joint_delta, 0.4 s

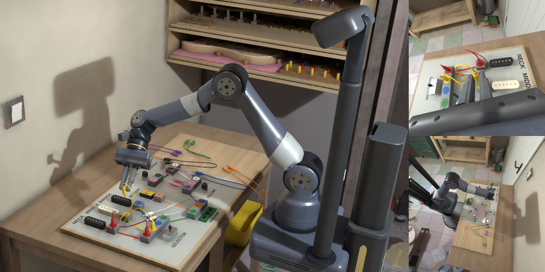R joints -9 49 70 49 72 -112, 561 240 136, -13 71 -69, 98 18 0, 11. Torso joints 508. Base. Camera -272 1505 1035, 37 -82 -43, -90 -43 5

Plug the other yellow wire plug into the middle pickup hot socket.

R501540516513465454489 B500500500
